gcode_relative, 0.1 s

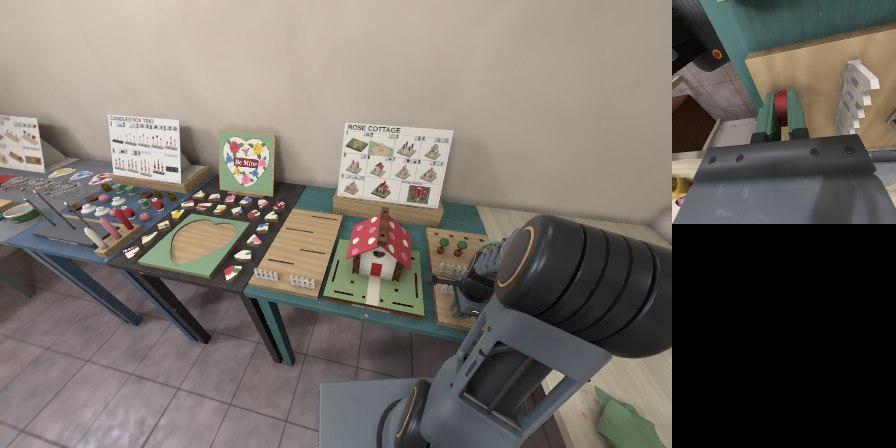R 325 -196 27, 0 -1 -100, 97 -26 1, 12. Base. Camera 24 163 630, 75 -3 -66, -4 -100 0

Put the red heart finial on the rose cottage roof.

G91 G1 X0.0 Y0.1 Z7.4 A0.0 B0.0 C0.0 S6.9
